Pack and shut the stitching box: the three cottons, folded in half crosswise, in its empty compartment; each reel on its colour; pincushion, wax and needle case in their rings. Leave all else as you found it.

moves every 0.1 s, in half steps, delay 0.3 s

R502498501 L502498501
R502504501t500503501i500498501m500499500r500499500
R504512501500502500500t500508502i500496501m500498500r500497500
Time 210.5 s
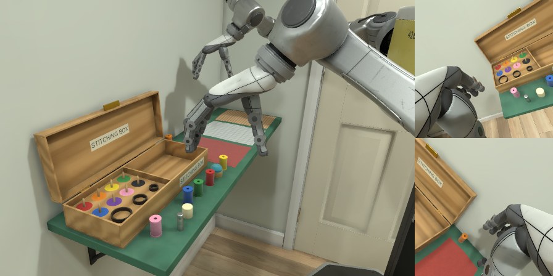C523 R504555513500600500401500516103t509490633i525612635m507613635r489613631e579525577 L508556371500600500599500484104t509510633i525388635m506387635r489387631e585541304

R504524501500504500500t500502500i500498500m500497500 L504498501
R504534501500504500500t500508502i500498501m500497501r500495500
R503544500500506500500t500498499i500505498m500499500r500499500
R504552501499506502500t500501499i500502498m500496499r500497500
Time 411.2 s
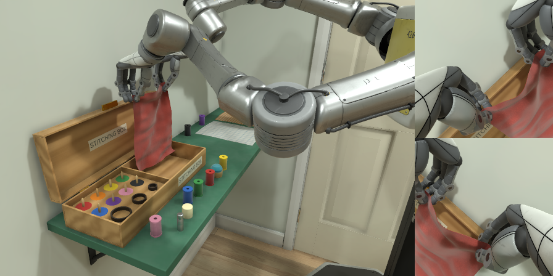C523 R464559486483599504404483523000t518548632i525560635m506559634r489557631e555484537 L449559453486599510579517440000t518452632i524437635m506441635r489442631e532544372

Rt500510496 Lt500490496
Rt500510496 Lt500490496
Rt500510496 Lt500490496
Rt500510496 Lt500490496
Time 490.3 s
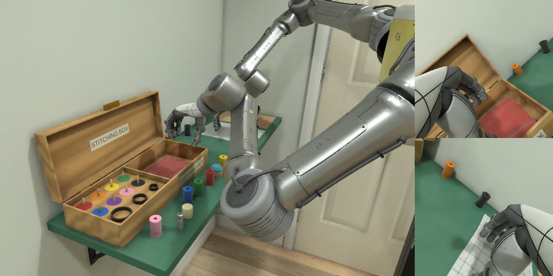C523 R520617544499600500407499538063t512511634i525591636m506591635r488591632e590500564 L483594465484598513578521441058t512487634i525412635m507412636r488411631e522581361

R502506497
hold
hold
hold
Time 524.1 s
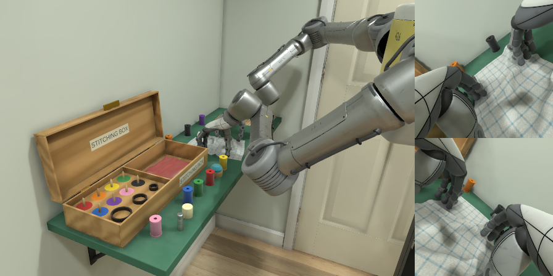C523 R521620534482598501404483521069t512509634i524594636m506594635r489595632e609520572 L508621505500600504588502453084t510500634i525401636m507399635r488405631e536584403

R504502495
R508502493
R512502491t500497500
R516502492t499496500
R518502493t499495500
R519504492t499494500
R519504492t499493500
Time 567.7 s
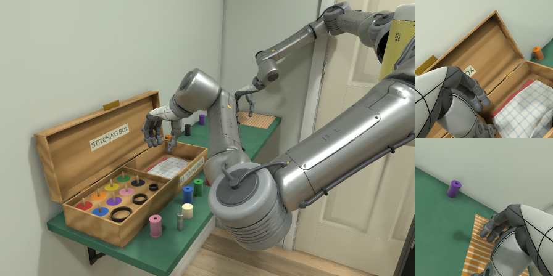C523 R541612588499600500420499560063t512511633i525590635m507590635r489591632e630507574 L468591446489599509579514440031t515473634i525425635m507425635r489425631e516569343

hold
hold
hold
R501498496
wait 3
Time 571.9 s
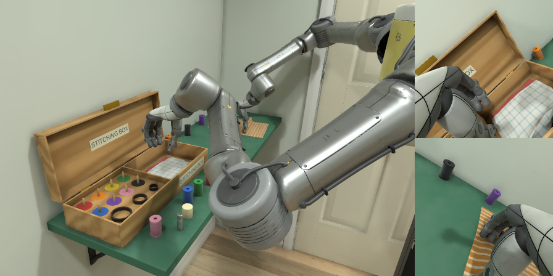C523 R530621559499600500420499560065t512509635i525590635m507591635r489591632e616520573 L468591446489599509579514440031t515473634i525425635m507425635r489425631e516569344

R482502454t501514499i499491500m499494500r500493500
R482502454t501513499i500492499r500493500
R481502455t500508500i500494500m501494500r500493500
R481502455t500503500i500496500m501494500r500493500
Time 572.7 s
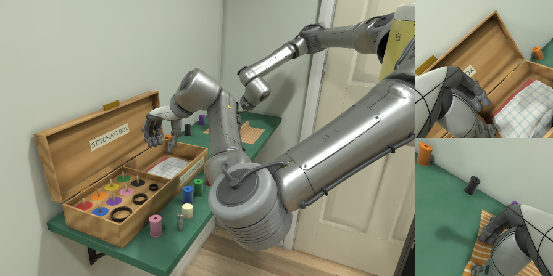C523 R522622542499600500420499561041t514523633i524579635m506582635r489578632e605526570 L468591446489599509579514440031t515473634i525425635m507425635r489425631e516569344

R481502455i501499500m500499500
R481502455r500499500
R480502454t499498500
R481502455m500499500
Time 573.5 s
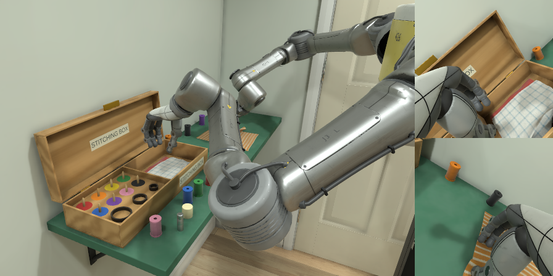C523 R514622525499600500420499561040t514521633i525578635m506579635r489574632e592533564 L468591446489599509579514440031t515473634i525425635m507425635r489425631e516569344

R481502455
R481502455
R484502455
R484502458
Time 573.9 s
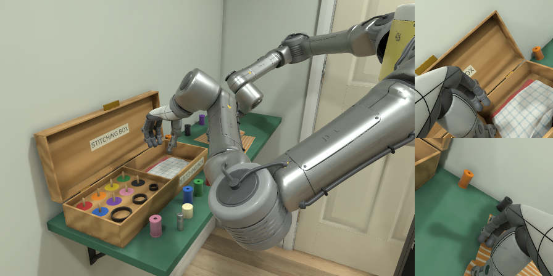C523 R510621517499600500420499560040t514522634i525577635m506579635r489573632e586535561 L468591446489599509579514440031t515473634i525425635m507425635r489425631e516569344

R487502465
R491502473
R493502480
R497502488
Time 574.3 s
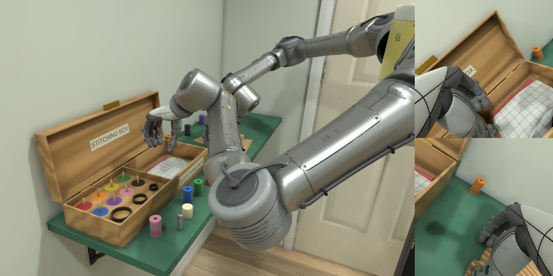C523 R507621509499600500420500560040t514522634i525577635m506579635r489573632e580538556 L468591446489599509579514440031t515473634i525425635m507425635r489425631e516569344

hold
R501502496
hold
hold
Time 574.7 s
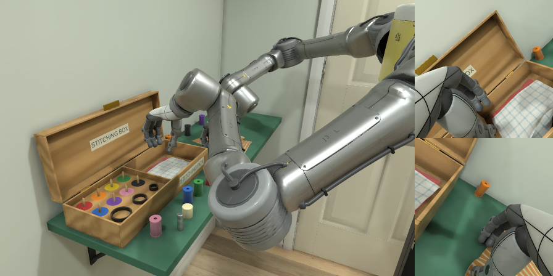C523 R506621507499600500420499560040t514521634i525577635m506579635r489573632e578538555 L468591446489599509579514440031t515473634i525425635m507425635r489425631e516569344

R501496496 L505498506t500501500i500499500m500499500r500499500
R501488496 L511498516t500502500i500498500m500498500r500498500
R501484498i500503500m500502500r500509500 L518498526
R502482501i500504500 L523498533498498499500t500502500e495502534
R504482505500498500500t499496500i500507501m500506501r500510500 L528500542t500502500i500498500m500498500r500498500e493502542
R506484512500496500500t500499500i500502500m500502500r500503500 L531498549500498500500e495506549
R508482519498496499500t499496500i500503500m500504500r500504500 L531498551500498500500t499503500i500497500m500497500r500497500e497508553
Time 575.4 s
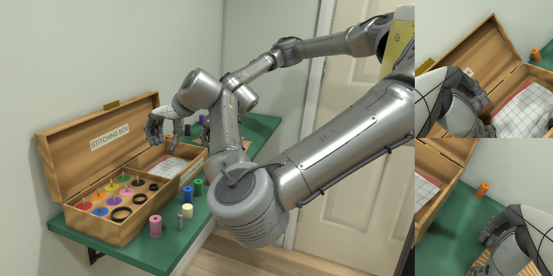C523 R506620506499600500420499560042t514521634i525579635m506580635r489578632e578537555 L471591450489599509579514440035t514475634i525424635m507423635r489423631e515570348

R512478524498494496500t500499500i500501500m500501500r500501500 L531498551500498500500t500502500i500499500m500499500r500499500e499506554
R514472531498492496500t500498500i500502500m500502500r500502500 L532498550500498500500t499504500i500497500m500497500r500497500
R516470535498490496500t500501500i500498500m500498500r500498500 L532498550500498500500t500502500i500499500m500499500r500499500
R516472538498490496500t500505500m500499500 L531498549500498500500t499503500i500497500m500497500r500496500
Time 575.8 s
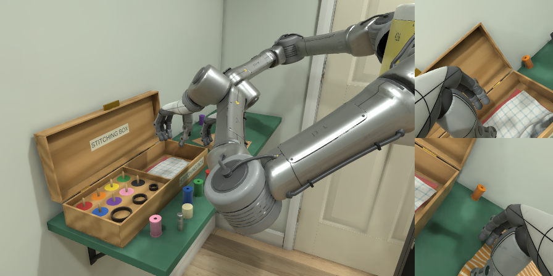C523 R507616509500600499419500558050t513518634i525584635m506584635r489585632e581533558 L477591461489599508580513442040t514477634i525421635m507421635r489420632e515571359

R518478539496492495500t500502500i500499500 L531498549500498500500t500501500i500499500m500499500r500498500
R520486540496494495500r500498500 L531498549500498500500t499504500i500496500m500496500r500496500
R521492541498494496500t500505499i499496500m500498500r500496500 L532500547t500501500i500499500m500499500r500499500
R523498543497494498500t500501500i500498500m500499500r500498500 L532506547500498500500t499504500i500496500m500496500r500496500e505500549
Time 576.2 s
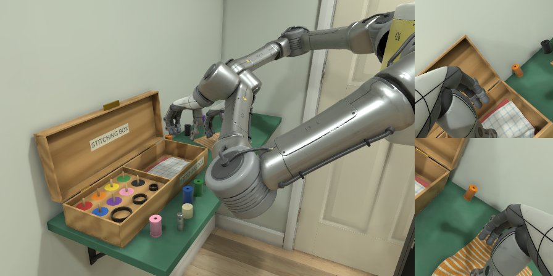C523 R510611517503600498415504552047t514520634i525583635m506584635r489583632e589526564 L483591471490599507581513443046t513480634i525418635m507418635r489417632e516573370

R524500544497496498500t501503500i500496500m500496500r500496500 L532508547500498500500t500501500i500499500m500499500r500499500
R524502544498496496500i500497500m500495500 L532510544500496500500t499504500i500496500m500496500r500496500
R523500543498496496500t501504500i500496500r500496500 L532514544t500501500i500499500m500499500r500499500
R523500543497496498500t500501500i500499500m501500500 L532516544503498500500t499504500i500496500m500496500r500496500
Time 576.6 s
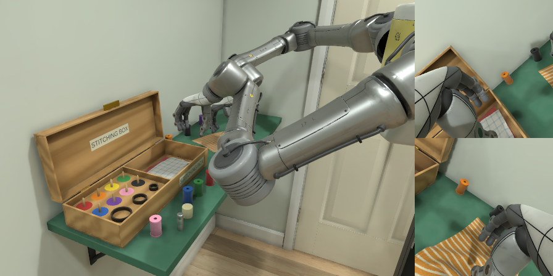C523 R515610527506600496413507549043t514522634i525580635m506582635r489580632e598522568 L490592482490599507582512444052t513483634i525415635m507415635r488414632e517573381

R524500544497496498500t500506499i500496499m500499500r500497500 L532518544503498500500t500501500i500499500m500499500r500499500
R524502544500496497500t500500501i500499500m500499500 L533518543t499504500i500496500m500496500r500496500
R524502541500496497500t500502500i500497500m500495500r500498500 L533518543500498500500t500501500i500499500m500499500r500499500e517500543
R520500536497496498500t500502500 L531520541500496500500t499504500i500496500m500496500r500496500e517498543
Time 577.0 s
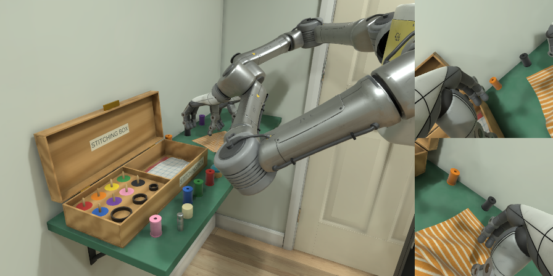C523 R519610536508599494412510546036t514525634i525577635m507578635r489576632e606519571 L496595492490599507583512446058t512486634i525412635m507412635r488411632e521575391

R517498531t500505499m500499500r500499500 L527520541t500501500i500499500m500499500r500499500
R513500520498498499500t500501500m500499500 L525526537t499504500i500496500m500496500r500496500
R507500510t500502500i500499500 L523532530503500500500t499505500i500495500m500495500r500496500
R505498504t500509498i499495499m500497499 L516534522
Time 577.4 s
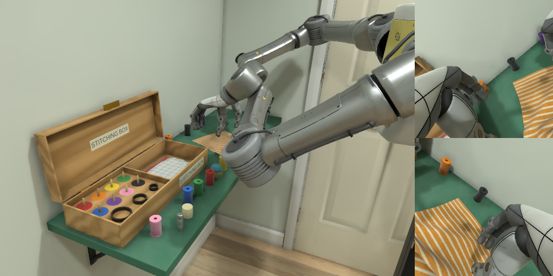C523 R524611545511599493411513543029t515528634i525573635m507574635r489574632e612517572 L503600502490599507585512448065t512489634i525409635m507408635r488408632e525575400

Rt499500500i500501500m500499500 L509532514
Ri500501501 L507524508
L505514504
hold
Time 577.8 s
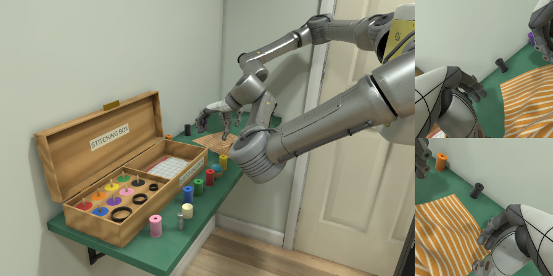C523 R525611548511599493410513542021t516534633i524570635m507572635r489573632e613516573 L506607509491599507585512448074t511494634i525404635m507404635r488404632e530577404

hold
L502498497
hold
hold
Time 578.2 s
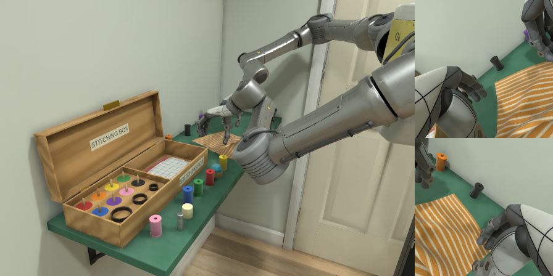C523 R525611548511599492410513542027t515529634i525572636m507573635r489573632e613516573 L507610510490599507585512448075t511495634i525404635m507403635r488404632e531578405

L501498498
L500498500t500501500i500501500r500501500
R500500497500502500500 L499498502498504499500t500496500i500503500m499502500
R501500496500504500500 L496500505497508498500t500500499i500502500
R502500494500506500500 L494500508495512496500t500497500i500502500m500503500r500502500
R502502494500508500500 L493500512495514496500t501496500i500504500m500505500r500505500
R501504496503510500500 L491500516495518494500t500498500i500501500m500501500
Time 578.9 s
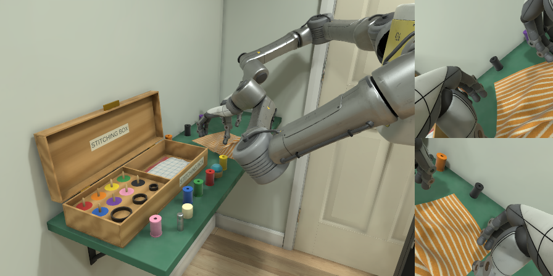C523 R525611548511599492411513543027t515529634i525572636m507573635r489573632e613517572 L507610510491599507584511446072t511493634i525406635m506404635r488404632e530577405

R502504494503512500500 L491502516495520494500t500493500i500504500m500501500r500506500
R502502494500512500500 L491500516495520494500t500499500i500502500m500502500r500501500e485472513
R502502494500510500500 L491502516495520494500t500497500i500505500m500505500r500503500e485470516
R502504494500510500500 L491500516495520494500t501496500i500505500m500505500r500505500
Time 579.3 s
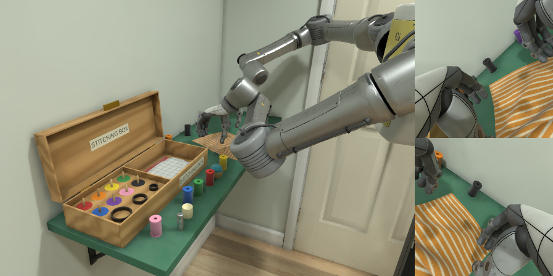C523 R525612547511599492414513549027t515529634i525572636m507573635r489573632e612518572 L505611514496600503577505437066t512490634i525408635m506408635r488409632e528573407

R502504494500512500500 L491502516495520494500t501493500i500505500m500505500
R502504494500510500500 L489500517494518495500t501496500i500505500m500505500r500505500
R502506494500508500500 L491502516494520495500t501496500i500505500m500505500r500505500
R501508496500508500500 L492502517495520494500t501496500i500505500m500505500r500505500
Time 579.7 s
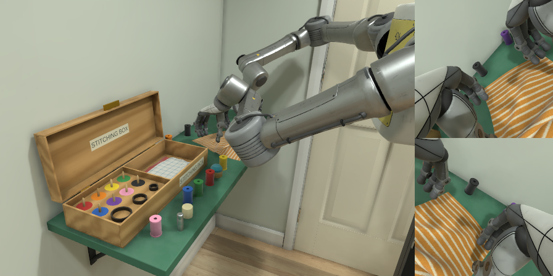C523 R525613546510599491418513556027t515529634i525572636m507573635r489573632e611519572 L503612517501600499567498426055t513485634i525414635m506413635r488414632e525567410

R502510497 L492502517495520494500t501494500i500505500m500505500r500506500e495464529
R502512497 L492502517495520494500t501496500i500505500m500505500r500506500e490452530
R502516497502502501500 L492504514495516494500t501496500i500505500m500505500r500506500e494454531
R502518497 L493512510495512496500t501496500i500505500m500505500e503468530
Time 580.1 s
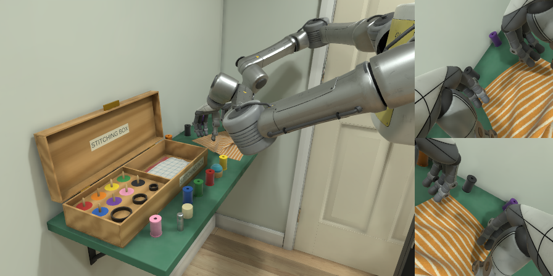C523 R525615546509599490422514561027t515529634i525572636m507573635r489573632e609521572 L501613521505600493555492417043t514479634i525420635m506419635r488420632e524561416

R502516497 L496520505498508499500t501496500m500504500e504480521
R500512497 L500524500500504500500t500499500i500501500m500501500e503486515
R500508497 L501522496t500495499i500503499m500502499e503490510
R502504497 L502516497t500499500i500501500m500501500e503492510
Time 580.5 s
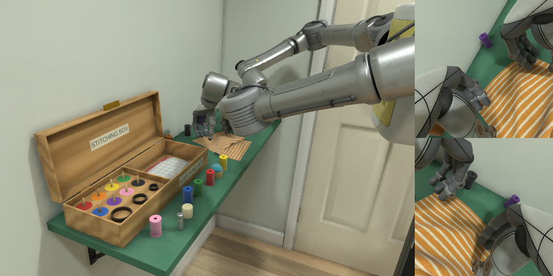C523 R526619546509599490423513562027t515529634i525572636m507573635r489573632e609523571 L499616524507599488545486412031t515474634i525427635m506426635r488427632e523554421

R502504497 L500508497t500498500i500501500m500501500e502494507
Lt500493498i499504499m500502499
R502502497500500497500 Lt500499500i499500500m500501500r500501500
Lt500502501i500498501m500499501r500500499
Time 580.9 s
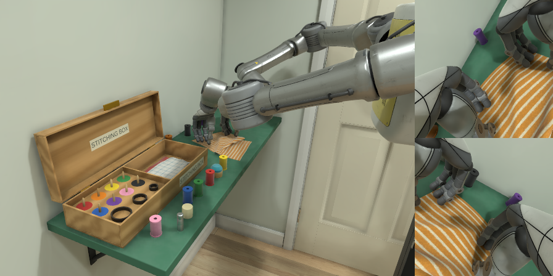C523 R525621546508599491422512562026t515529634i524572636m507573635r489573632e608524571 L499621525507599488544486411026t515471634i525429635m506428635r488427632e523552422

Ri501501499 L502498497m500499501
Lr500499500
R498502499500498500500i501501500 L501500496500498500500i501498500m500499500
R496500499500494500500 L498502496500496500500i501497500
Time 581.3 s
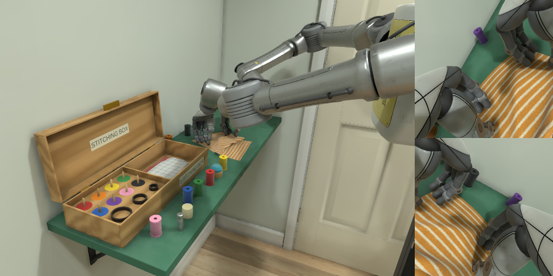C523 R525621546509599491423513562026t515529634i524572636m507572635r489573632e608524571 L499621525507599488544486411024t515470634i524430635m506429635r488428631e523552421

R492500501500492500500i500501501m500500501 L495502494500494500500
R486500502500492500500m500501501 L493502492500492500500
R483500502500490500500 L489502492500490500500i500496501m501498501
R480502503500490500500i500504501m500503501 L487502490500488500500
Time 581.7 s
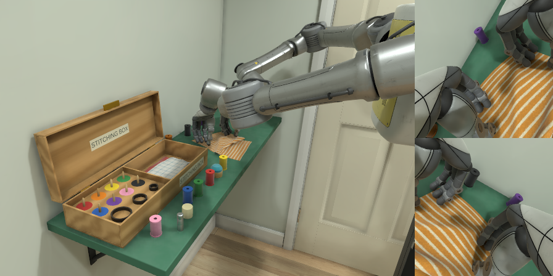C523 R525621546509599491421513560025t515529634i525571635m506571635r489573632e608524571 L499621524507599488546486412025t515471634i525430635m506429635r488427631e523552421

R479502501500488500500 L488502489500488500500
R479502501500488500500i501506502m500504502 L488504489498488499500
R480502503500488500500i501507502 L488504489497488500500
R479504504500488500500m500505502 L487504487499486502500i499498501m499499501
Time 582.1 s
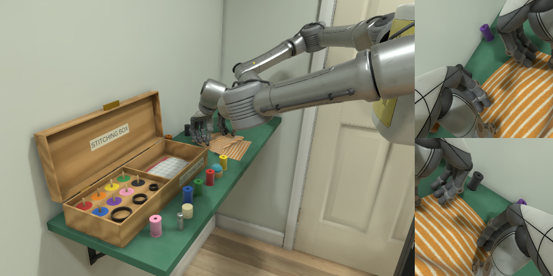C523 R521621547510599492417513554023t515529634i524569634m506570634r489573632e606525570 L497621524508599490552487416027t515471634i525428635m507428635r488427631e523553420

R478504503500488500500i501508502 L487504487500486500500m499499500
R477504500500488500500i502510502m501506502 L486504489498488499500
R477504500500488500500m501507502 L486504489497488500500
R480504500498490499500i502511502 L487504487497488500500
